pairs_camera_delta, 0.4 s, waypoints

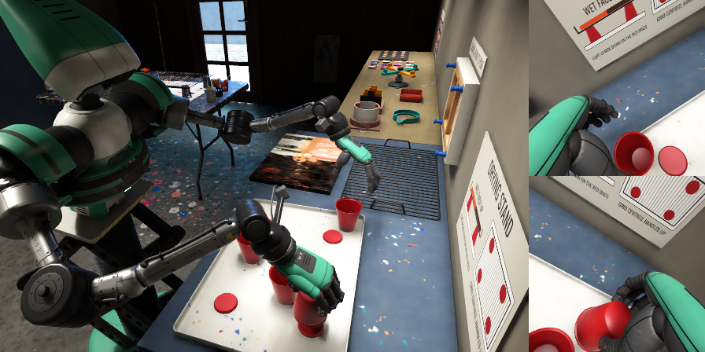R 94 228 665, 5 75 66, 94 19 -29, 48, tips 15 16 125, 21 78 125, 4 79 126, -12 73 122, -28 75 109. L 235 27 913, -9 92 37, -91 -23 35, 89, tips 15 5 124, 21 -98 126, 4 -99 125, -12 -98 122, -28 -99 105. Base. Camera 1480, -5 -85 -52

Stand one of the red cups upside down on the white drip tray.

R: position x=+1 y=+21 z=+13 rotation rx=-10.0 ry=-2.2 rz=-1.5 grip=-14 thumb thumb_x=+0 thumb_y=+6 thumb_z=-1 index index_x=+0 index_y=-4 index_z=+0 middle middle_x=+0 middle_y=-3 middle_z=+0 ring ring_x=+0 ring_y=+0 ring_z=+0 little little_x=+0 little_y=+0 little_z=+0 | L: position x=+1 y=+27 z=+16 rotation rx=+9.0 ry=+7.7 rz=-4.4 thumb thumb_x=+0 thumb_y=+0 thumb_z=+0 index index_x=+0 index_y=+0 index_z=+0 middle middle_x=+0 middle_y=+0 middle_z=+0 ring ring_x=+0 ring_y=+0 ring_z=+0 little little_x=+0 little_y=+0 little_z=+0 | base forward=+0 left=+0 turn_left=+0.0
